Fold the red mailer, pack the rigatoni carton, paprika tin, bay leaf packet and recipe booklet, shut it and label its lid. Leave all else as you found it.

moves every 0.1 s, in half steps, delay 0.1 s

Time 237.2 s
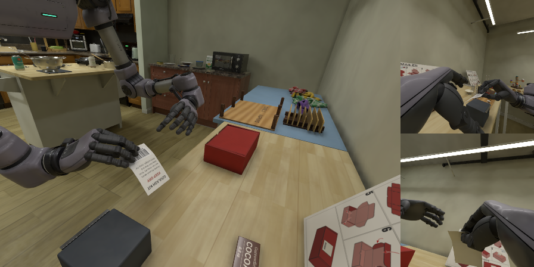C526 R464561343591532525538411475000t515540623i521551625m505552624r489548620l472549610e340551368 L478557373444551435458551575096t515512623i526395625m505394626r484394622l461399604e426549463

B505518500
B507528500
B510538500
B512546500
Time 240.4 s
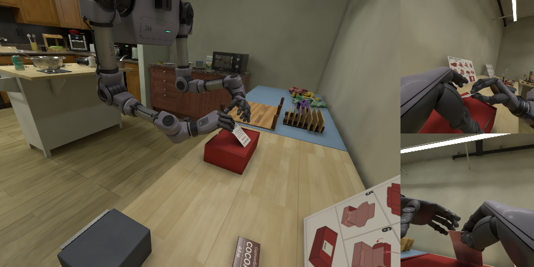C526 R536571420592529525536412469000t515540623i521551625m505551624r489548620l472549610e412552440 L538569436447555436449539577096t515512623i526395625m505394626r484394622l461399604e481554524

R485534509 L477552454
R485530507 L485544465
R490526505500498500500 L496536478
R494518504 L499530486
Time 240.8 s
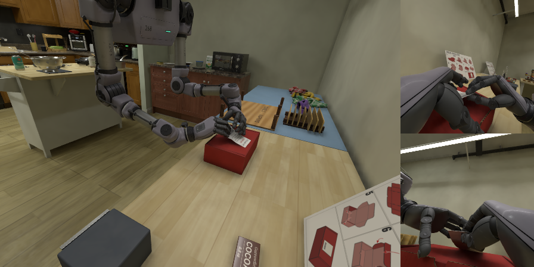C526 R533578422592529525536412469000t515540623i521551625m505551624r489548620l472549610e411553438 L534580427447555436448539576096t515512623i526395625m505394626r484394622l461399604e476554513

R498510502 L502526494
L502522498
hold
Lt497499500
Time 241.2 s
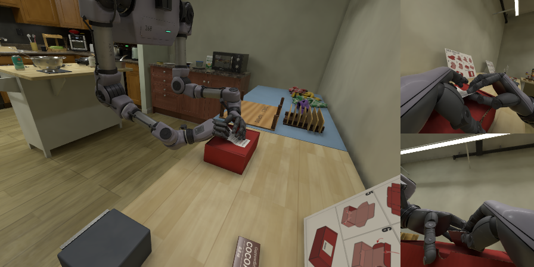C526 R533580423592529526536412469000t515540623i521551625m505551624r489548620l472549610e411553437 L534583426447556436448539576096t518513623i526395625m505394626r484394622l460399604e477554511

L500510502t496498501
Lt495499500
Rt501507498i500494498m500496498 Lt494499500l500499499
Rt500502499i500498499m500499499
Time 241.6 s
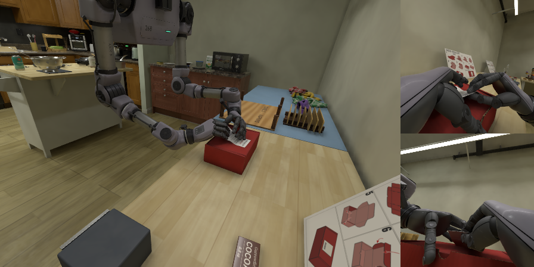C526 R533580422592529526536412469000t515540624i521551625m505551624r489548620l472549610e411553437 L534584426447556436449539576096t519514623i526395625m505394626r484394622l460398603e477554511

Rt500499500i500501500m500501500 Lt493497501
Rr500501500l500501500 Lt492497501l500498499
Rt500499500i500501500m500501500r500502500l500502500 Lt491496501
Ri500501500m500501500r500502500
